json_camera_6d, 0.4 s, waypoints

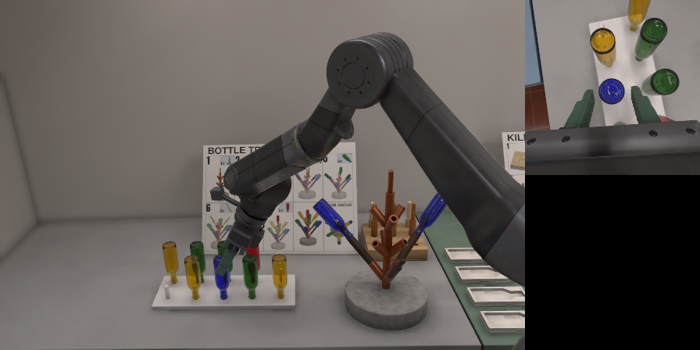R -86 197 1147, -44 80 40, 16 -37 91, 50. Base. Camera 712, -5 -93 -37
{"arm": {"position": [-0.086, 0.197, 1.147], "rotation": [-0.883, -0.467, -0.039, 0.157, -0.373, 0.914], "gripper": 0.050}, "base": [0.000, 0.000, 0.000]}

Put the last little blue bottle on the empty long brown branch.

{"arm": {"position": [-0.094, 0.211, 1.154], "rotation": [-0.883, -0.469, -0.039, 0.157, -0.374, 0.914], "gripper": 0.050}, "base": [0.000, 0.000, 0.000]}
